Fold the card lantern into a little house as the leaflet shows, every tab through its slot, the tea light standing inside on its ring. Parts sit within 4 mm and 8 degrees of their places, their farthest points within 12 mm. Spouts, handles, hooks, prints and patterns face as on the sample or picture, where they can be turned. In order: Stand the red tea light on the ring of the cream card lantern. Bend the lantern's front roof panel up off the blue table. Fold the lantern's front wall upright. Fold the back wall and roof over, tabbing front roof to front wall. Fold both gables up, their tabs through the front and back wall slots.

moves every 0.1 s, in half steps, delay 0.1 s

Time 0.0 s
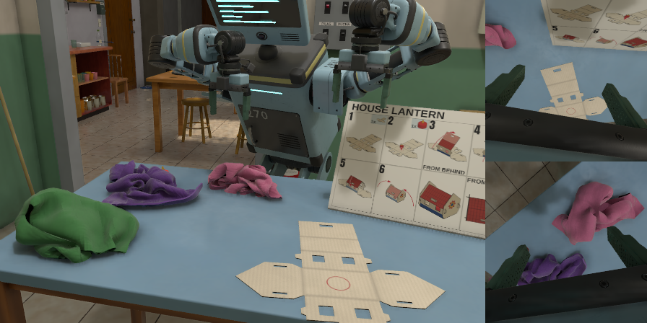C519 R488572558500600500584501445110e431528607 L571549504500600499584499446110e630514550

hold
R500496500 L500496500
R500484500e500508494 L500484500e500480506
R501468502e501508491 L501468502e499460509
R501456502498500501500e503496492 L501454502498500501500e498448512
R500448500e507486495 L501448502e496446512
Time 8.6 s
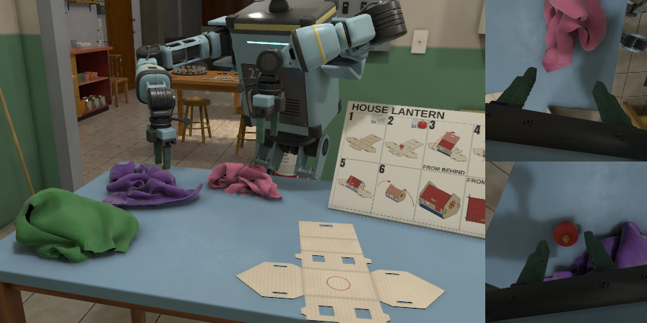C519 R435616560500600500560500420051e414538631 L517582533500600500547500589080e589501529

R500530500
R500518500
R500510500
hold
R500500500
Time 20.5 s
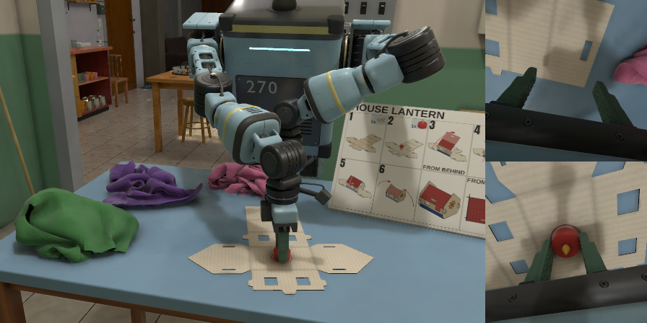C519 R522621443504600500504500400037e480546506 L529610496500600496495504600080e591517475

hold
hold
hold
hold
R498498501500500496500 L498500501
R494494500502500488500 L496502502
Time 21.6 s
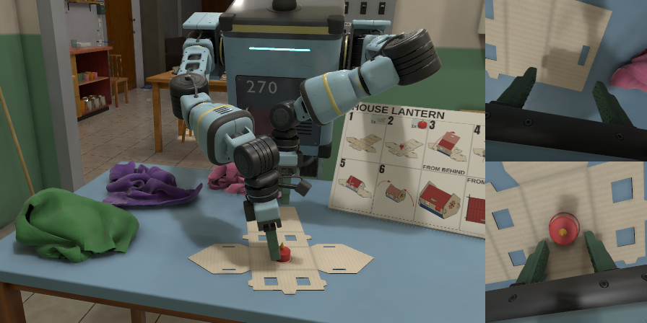C519 R516619442527596501504500400052e459549506 L526612496500600496494504600080e588519475

R469508498501500465500 L484512504498498501500
R480512498502500473500 L484512504
R491516499501500482500 L484510502501498502500
R496514502 L486508502501498502500
R498512501 L490508502500498500500
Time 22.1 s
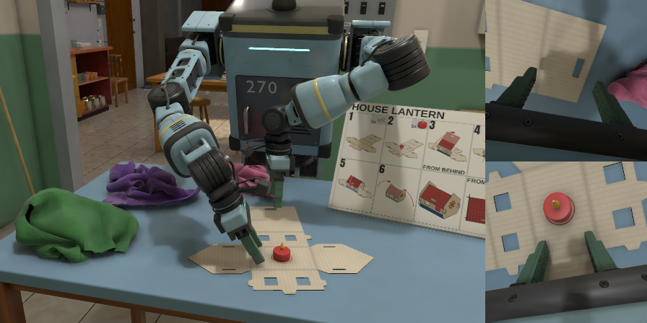C519 R510621442549587502504500400052e453554509 L522614497500600495493505600080e584521475

R500512500 L493506503
R500514500 L496504502
R500516500
hold
hold
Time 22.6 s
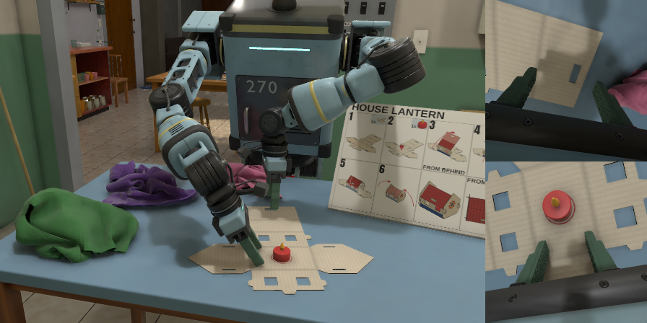C519 R510622442551586502504500400052e453555509 L520616498500600495492505600080e582523476

hold
hold
L500500496
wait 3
L498510496
L498520496
L499528498
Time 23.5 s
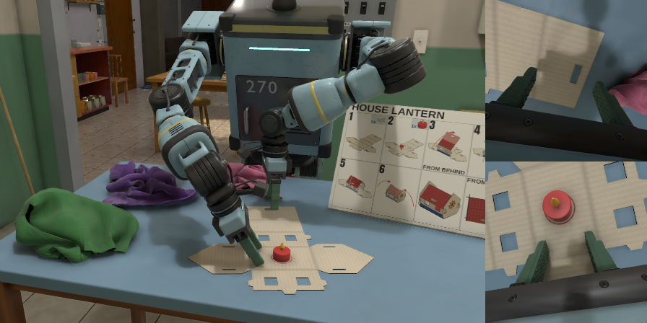C519 R510622442551586502504500400052e453555509 L520617497500600495492505600080e582524476

L499530498
L500524494
L501514493
L501506491
L500504489
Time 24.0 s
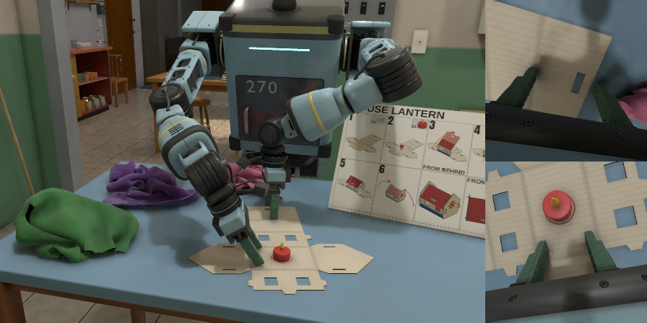C519 R510622442551586502504500400052e453555509 L520623497500600495492505600080e581528476

L500504485
L500502485
L501500487499500507500e513494499
R499516503 L500498489498500516500e527494497
L500496489496502521500
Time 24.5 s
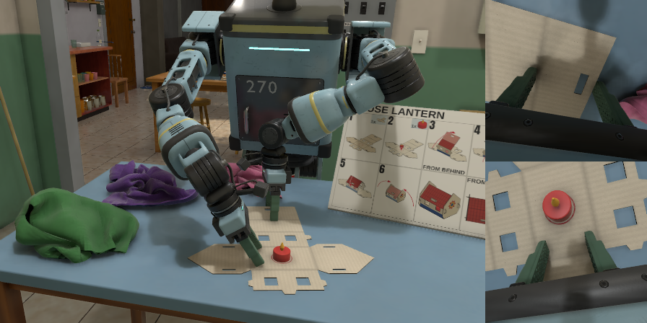C519 R510622442551586502504500400052e453555509 L520623496498600497492503600081e583528476

L499496492495506524500
L496494491497508525500
L494494492498510522500
L496488491498508520500
L498482490498502520500
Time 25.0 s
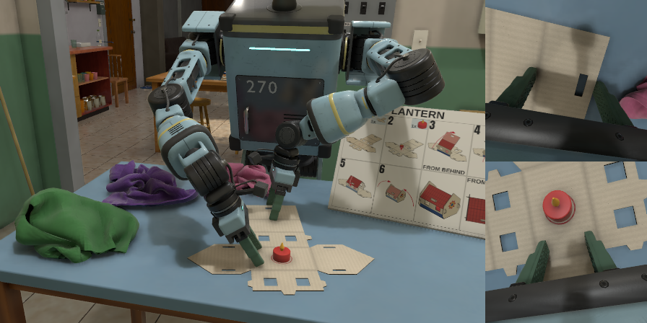C519 R510622442551586501504500400052e453555509 L520622495478597496497503600081e594529476

L498476486498500520500
L498470484498500520500
L499462477496500517500e539480505
L500456470496498512500e532470504
L500450459497496508500e528460504
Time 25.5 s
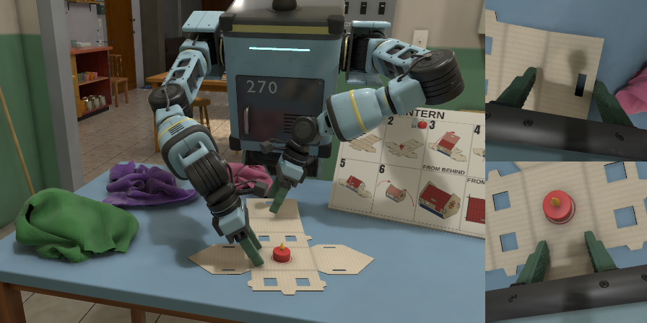C519 R510622442551586501503500400051e453555509 L520615494461592496499503600081e605527477

L500446454498496505500e524456505
L501438450497496503500e520446507
L502436443498496501500
L502436432
L503438423
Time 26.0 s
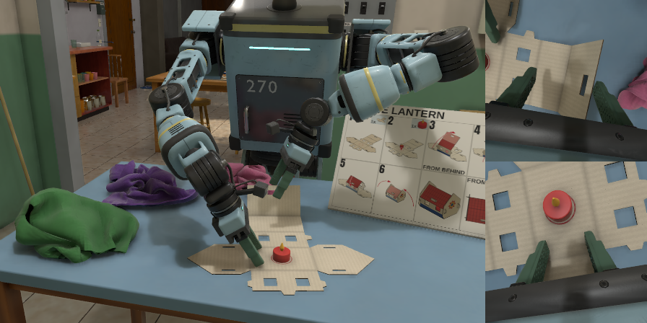C519 R510622442551586501504500400051e453555509 L520600483458590494496504600080e611515478

L503444414
L503452408
L503460399
L503470397
L503484408e487508495
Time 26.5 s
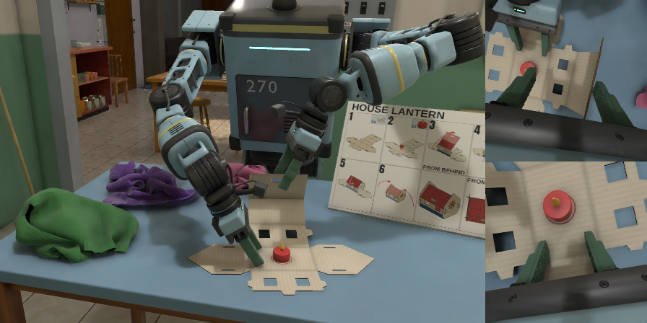C519 R510622442551586502504500400051e453555509 L522585460458590494495504600080e614509480

L502496426
L500500454
hold
hold
hold
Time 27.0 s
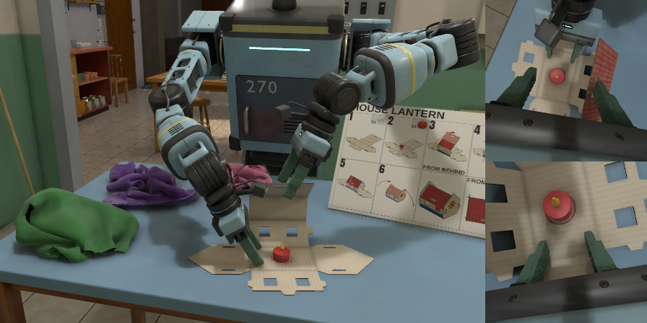C519 R510622442551586502504500400051e453555509 L522583445458590494495504600080e612511479

hold
hold
hold
L500502500
hold
L499502498
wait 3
L499500513
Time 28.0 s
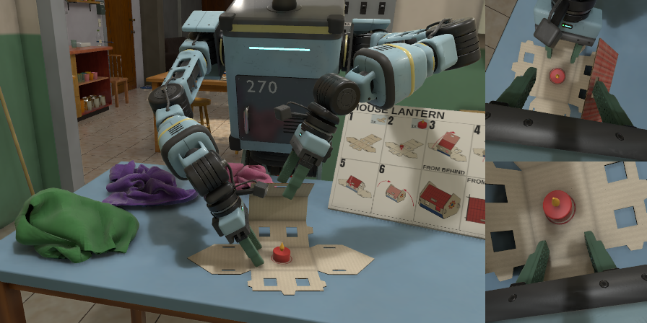C519 R510622442551586502504500400051e453555509 L522583445458590494495504600080e612511479

L500500532
L500502556
L499508576498502496500
L497516592500502494500
L497518597501500491500e487474501
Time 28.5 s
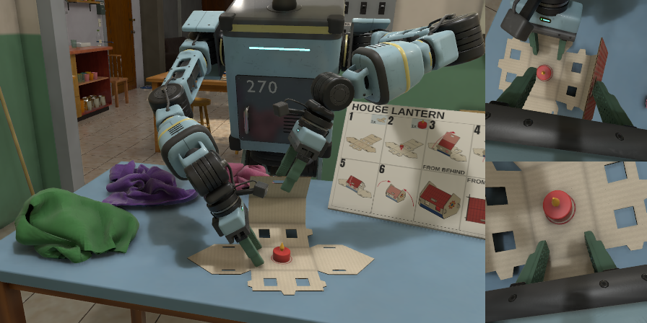C519 R510622442551586502504500400051e453555509 L522584459459591494496505600080e614507480

L498510590502500490500e483470501
L498494574502500490500e479466502
L498468548501500491500e487464505
L500448522501500491500e493462509
L508448484502500490500
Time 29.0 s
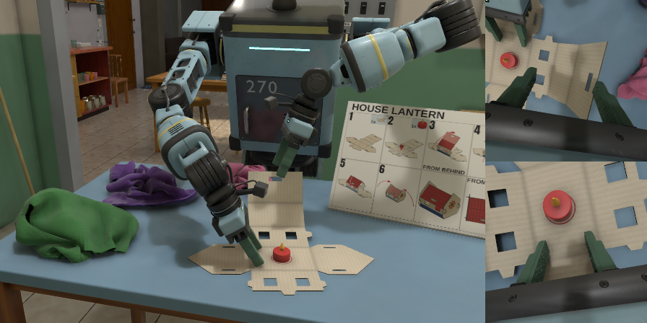C519 R510622442551586502504500400051e453555509 L521583477466594494496505600080e610500481

L516462446502500490500
L524490418504502488500
L531512403504502488500
L533528397504502488500
L533538397504502488500
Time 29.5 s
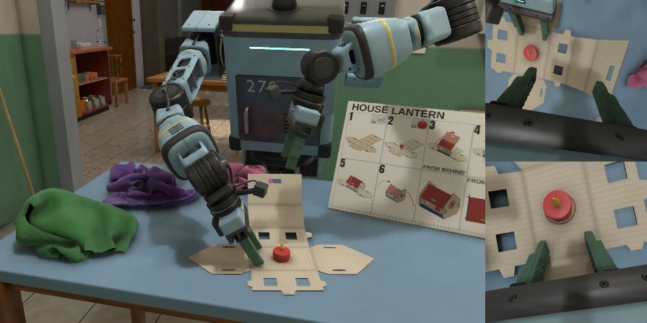C519 R510622442551586502504500400051e453555509 L526576463475597497497503600080e611499481

L529546403502502488500
L526554407501500487500e461538484
L523564410501500487500e450542484
L519570416502502488500
L516580424502502488500
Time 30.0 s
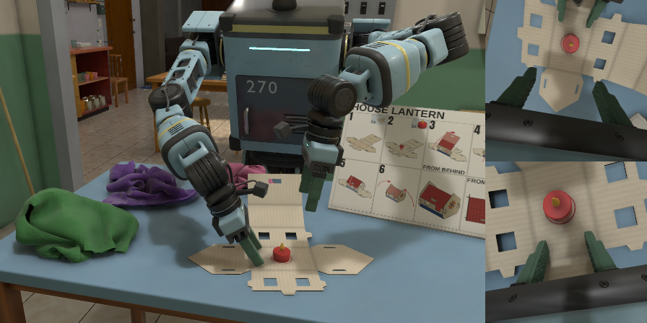C519 R510622442551586502504500400051e453555509 L534589438487599500498500600080e603510477

L513588432501502487500
L507586449502500488500
L501578465501500491500
L499560481499500492500
L499540492500500494500
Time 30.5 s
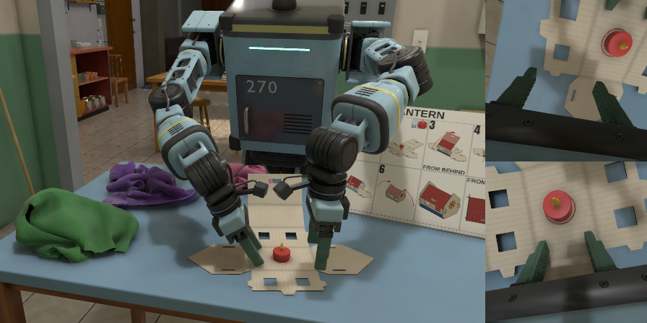C519 R510622442551586502504500400051e453555509 L538611422497600503499497600080e586529476

L500520496
hold
hold
L500500500
hold
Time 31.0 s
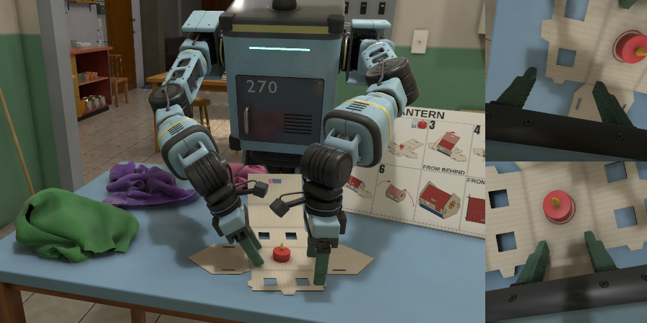C519 R510622442551586502504500400051e453555509 L538616421499600503499497600080e581533477

hold
R499518503 L500512500
R501520502 L501522502
L501530502
R500522500 L502532499
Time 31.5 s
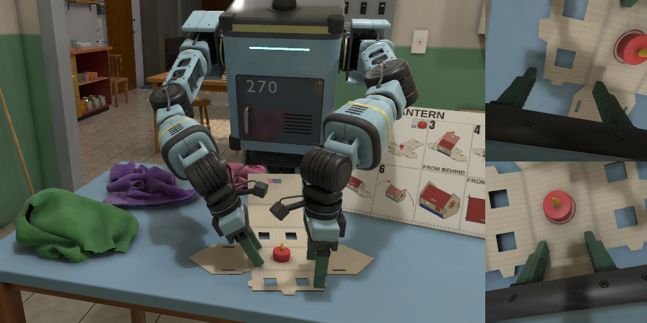C519 R510622442551586502504500400051e454555509 L538618422499600503499497600080e581534477

R500524500 L501526502
L502516504
R500526500 L500508504
L500506506
L499506509
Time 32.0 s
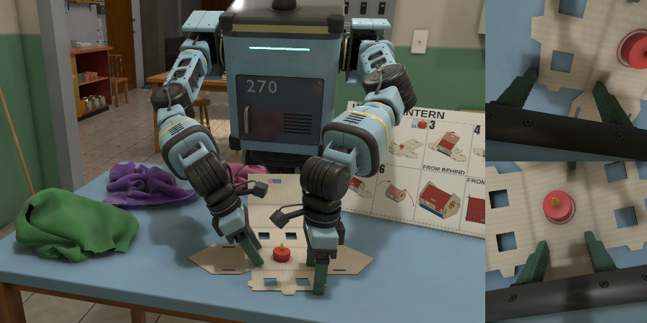C519 R510622442551586502504500400051e454555509 L538623423499600502499498600080e581537477

R499526498 L501504508
L500502506502500506500
L498500505503500512500
L497498503502498516500
L495498504504496520500
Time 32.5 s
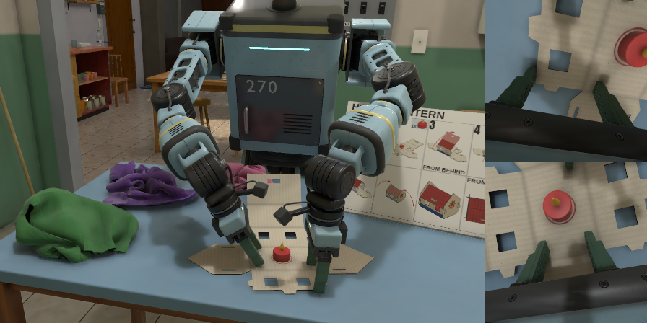C519 R510622442551586503505500400051e455555509 L539622424492600502498498600081e587535476

L493498505502492521500
L493498505501488519500
L495492504502490516500
L496486506501496519500
L499482507501500523500
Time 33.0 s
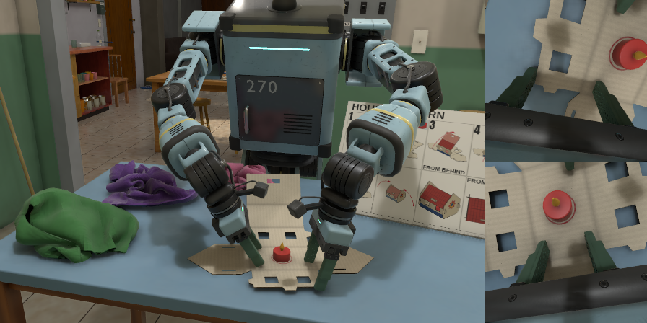C519 R510622442551586503505500400051e455555509 L538620424475597499491498600081e598535477

L498478510502500525500
L499476513501500528500e557494507
L499474518500502530500
L500474520500502530500
L499476524500502532500
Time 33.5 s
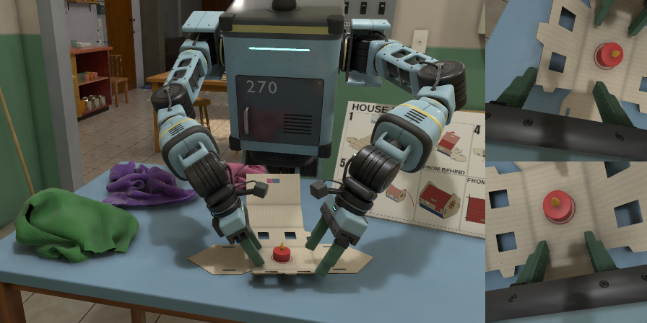C519 R510622442551586503506500400051e455555509 L538613427454589497492499600081e610534478

L500480526500504530500
L501486528499504529500
L502500525500504520500
L503510518499502513500
L501518513500502506500
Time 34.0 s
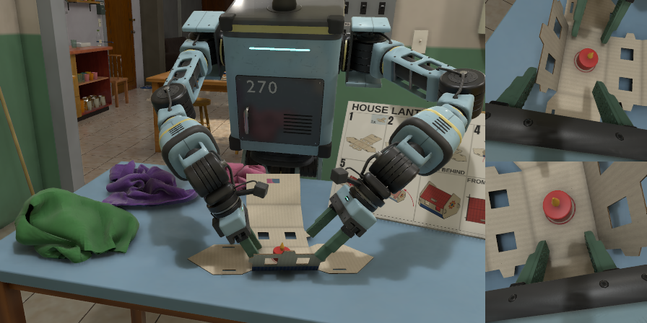C519 R510622442551586503506500400051e455555509 L538610434434575497495500600080e625540485

L500522506
L499516503
hold
L501504497
L501504497
hold
Le496484495
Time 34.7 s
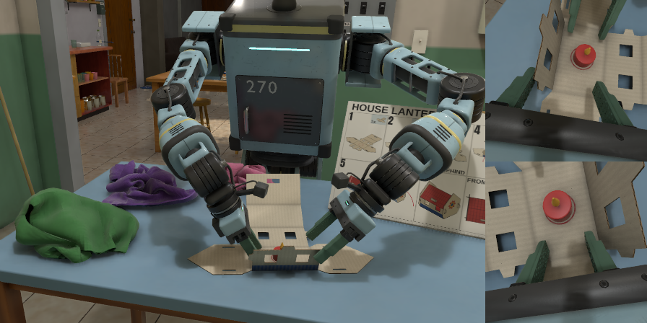C519 R510622442551586503506500400051e455555509 L539612435433574497496500600080e625542485

Le491470489
Le488466488
Le488468488
L501502497e486468488
Le485468489
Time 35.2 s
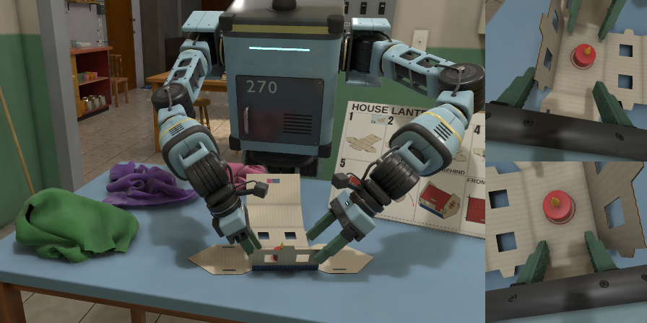C519 R510622442551586503506500400051e455555509 L538612435433574497496500600080e623533482

Le485470491
Le485474491
L501504497
hold
hold
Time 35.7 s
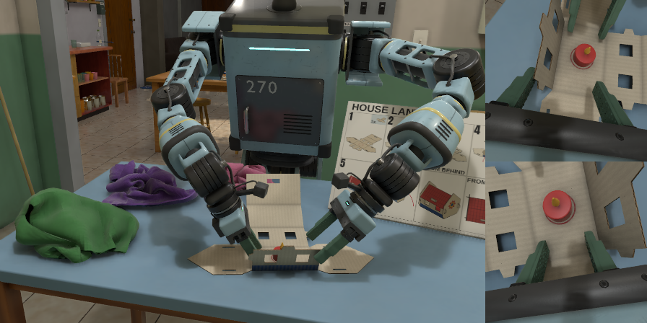C519 R510622442551586503506500400051e455555509 L538612435433574497496500600080e620528481

L487516501501498513464
L475530502499498524500
L474538504499498529500
L475534502499498529500
L484528502500498520500
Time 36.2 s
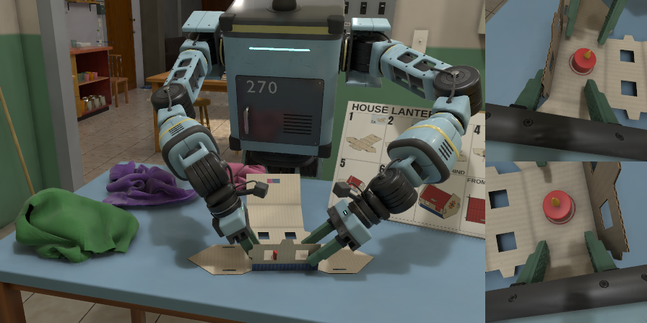C519 R510622442551586503506500400051e455555509 L535617435424564496495500600047e622540483

L492524501
L496520500
R499522498 L497518499501500502500e491508499
R498510501 L500520500e493506499
R494494502498502501500 Le496504500
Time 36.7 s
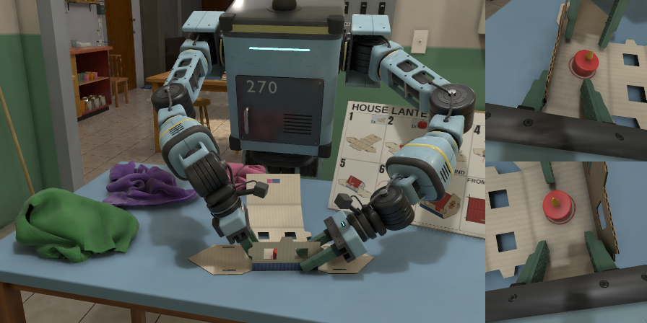C519 R510622441551586503505500400052e454555509 L532621435417556495494500600044e621548486

R486474514492500497500
R480454524484500494500
R474448532481498491500
R471450545478496490500
R467452557475496487500
